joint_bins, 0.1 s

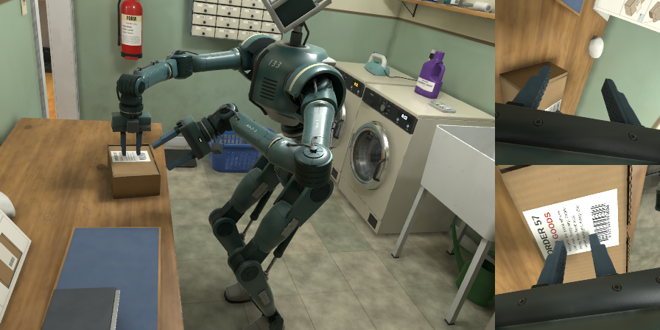R joints 83 -1 -85 53 82 -88 -37, 552 32 900, 1 3 -100, -100 -1 -1, 32. L joints 60 60 -73 135 17 -77 -13, 487 210 970, 84 0 -54, 54 -1 84, 70. Torso joints 376. Base. Camera 690 1172 1463, -38 -81 -45, -92 36 14

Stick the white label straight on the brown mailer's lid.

126 127 127 128 126 130 128 74 128 130 129 127 130 131 127 162 128 128 128 128
